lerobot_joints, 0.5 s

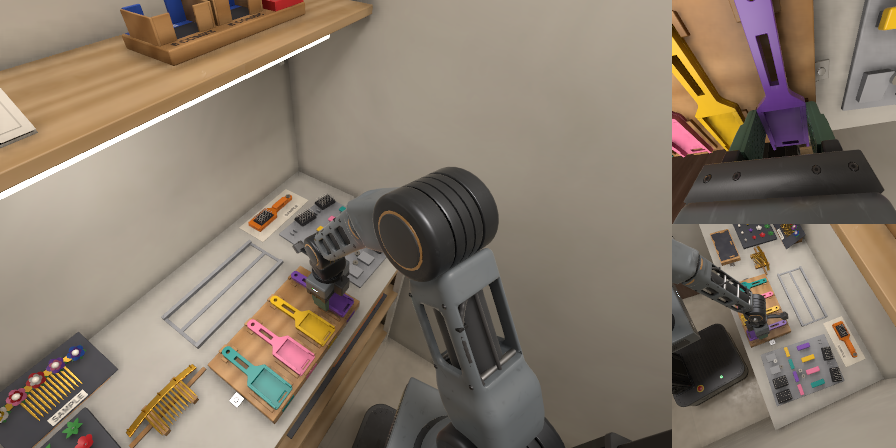R joints 30 31 115 -3 32 -19, 413 -211 57, 0 -3 -100, -15 -99 3, 51. Torso joints 493. Base. Camera 210 162 759, 30 -61 -73, -89 -45 1
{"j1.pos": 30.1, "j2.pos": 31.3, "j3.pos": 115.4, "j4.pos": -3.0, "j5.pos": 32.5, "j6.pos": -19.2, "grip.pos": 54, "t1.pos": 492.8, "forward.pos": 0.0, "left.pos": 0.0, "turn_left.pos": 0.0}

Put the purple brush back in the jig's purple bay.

{"j1.pos": 29.5, "j2.pos": 32.4, "j3.pos": 115.2, "j4.pos": -4.0, "j5.pos": 31.7, "j6.pos": -18.1, "grip.pos": 44, "t1.pos": 492.8, "forward.pos": 0.0, "left.pos": 0.0, "turn_left.pos": 0.0}
